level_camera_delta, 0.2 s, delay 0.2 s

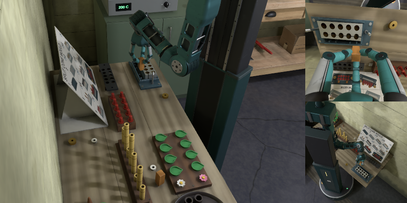R -8 786 1248, 2 100 1, -16 2 -99, 21, tips 0 -20 152, 16 9 152, -16 9 152. Base. Camera 1741, 4 64 77, 100 -6 0

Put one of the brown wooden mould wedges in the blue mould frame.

R500517515501505500485t500512494i489489494m509492495 B500500500
